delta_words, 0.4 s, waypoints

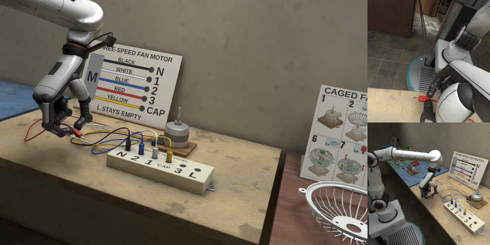R -237 340 796, 32 95 4, -65 25 -71, 0, tips 24 53 154, 27 81 156, 9 63 89, -14 59 80, -31 59 72. Base. Camera 444, 4 33 94, 99 -13 0

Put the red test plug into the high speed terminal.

R right 55 up 29 away 4 tipaway 13 cw 9 tipleft 6t503518491i503482490m500501500r500502499l501500500
